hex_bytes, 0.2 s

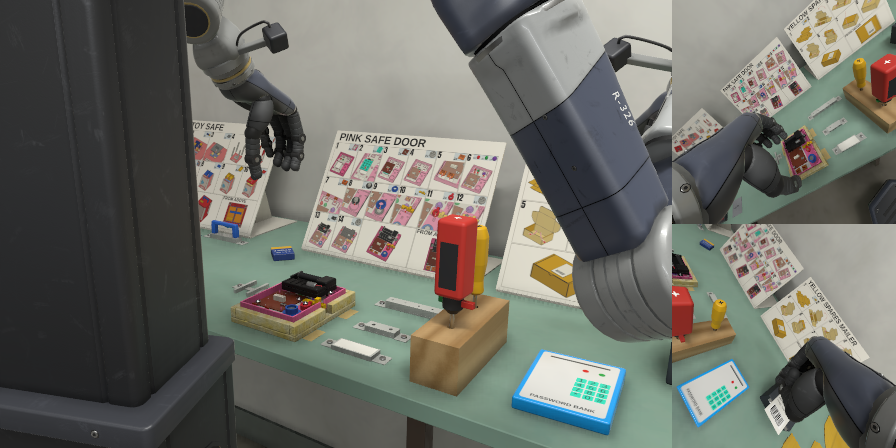R 372 166 698, 0 100 0, 9 0 100, 0, tips 21 44 81, 17 47 124, 6 44 75, -10 40 66, -22 39 60. L -88 143 834, 1 100 0, -57 0 -82, 60, tips 15 -9 124, 21 -85 125, 4 -84 126, -13 -85 121, -27 -86 110. Base. Camera 428, 0 27 96, 100 1 0

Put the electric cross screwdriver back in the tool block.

800800800800800800FFF8008008008008008008008008008008008008008008007EC7FF8018008008005FA800800800800800800800800800800800800800800800800800800
